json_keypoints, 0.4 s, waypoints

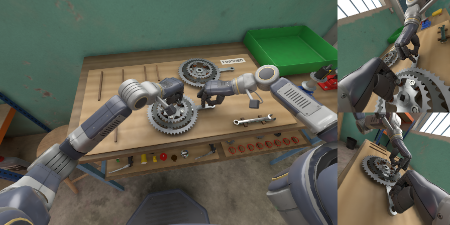R 458 -203 31, 4 35 -94, 37 87 34, 0, tips 21 44 81, 19 40 121, 6 44 74, -10 40 66, -23 39 60. L 485 -111 50, 14 -31 -94, -62 71 -33, 0, tips 21 -44 80, 17 -49 125, 6 -44 74, -10 -40 67, -22 -39 60. Base. Camera 103 -9 537, 55 -8 -83, -15 -99 0
{"right": {"points": [452.8, -244.6, 143.4, 454.4, -211.5, 27.7, 461.8, -194.2, 34.5], "thumb": [21.0, 43.8, 80.6], "index": [18.7, 39.9, 120.8], "middle": [6.2, 43.7, 74.3], "ring": [-10.4, 40.2, 66.5], "little": [-22.6, 39.0, 60.1]}, "left": {"points": [467.6, -73.7, 163.0, 478.7, -103.8, 47.0, 491.0, -118.0, 53.6], "thumb": [20.8, -44.4, 80.4], "index": [16.9, -49.5, 125.0], "middle": [5.7, -43.8, 74.2], "ring": [-10.2, -39.8, 66.6], "little": [-22.3, -39.0, 59.8]}, "base": [0.0, 0.0, 0.000]}

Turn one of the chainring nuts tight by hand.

{"right": {"points": [451.7, -246.8, 133.0, 453.1, -214.9, 16.9, 460.5, -197.5, 23.5], "thumb": [21.0, 43.9, 80.7], "index": [17.6, 39.3, 120.7], "middle": [6.2, 43.7, 74.7], "ring": [-10.4, 39.9, 66.5], "little": [-22.3, 39.0, 60.4]}, "left": {"points": [451.7, -59.2, 162.1, 462.4, -89.4, 46.0, 474.7, -103.7, 52.6], "thumb": [21.1, -44.5, 80.9], "index": [15.6, -52.3, 125.5], "middle": [5.7, -43.8, 74.1], "ring": [-10.2, -39.8, 66.5], "little": [-22.3, -38.4, 60.2]}, "base": [0.0, -0.3, -0.001]}
